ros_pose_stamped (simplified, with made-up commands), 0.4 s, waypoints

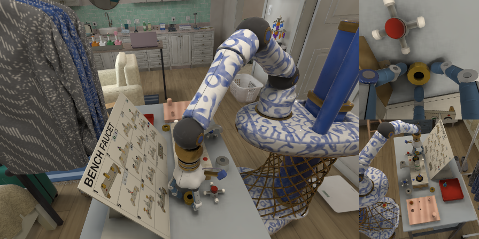R 450 397 21, 0 0 -100, 60 80 0, 47, tips 0 -31 146, 28 15 146, -27 16 146. Base. Camera 446 729 536, 6 -83 -56, -100 -4 -4
pose: {position: {x: 0.4501, y: 0.3966, z: 0.0214}, orientation: {x: -0.314, y: -0.949, z: 0.000, w: 0.001}}
gripper: {position: 0.0468}
thumb: {thumb_x: 0.0000, thumb_y: -0.0315, thumb_z: 0.1462}
index: {index_x: 0.0275, index_y: 0.0151, index_z: 0.1460}
middle: {middle_x: -0.0273, middle_y: 0.0155, middle_z: 0.1460}
base: {forward: 0.0000, left: 0.0000, turn_left: 0.000}

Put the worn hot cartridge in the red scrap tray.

pose: {position: {x: 0.4494, y: 0.3867, z: 0.0899}, orientation: {x: -0.280, y: -0.960, z: 0.000, w: 0.001}}
gripper: {position: 0.0312}
thumb: {thumb_x: 0.0000, thumb_y: -0.0238, thumb_z: 0.1468}
index: {index_x: 0.0194, index_y: 0.0119, index_z: 0.1467}
middle: {middle_x: -0.0199, middle_y: 0.0116, middle_z: 0.1468}
base: {forward: 0.0002, left: -0.0001, turn_left: 0.000}
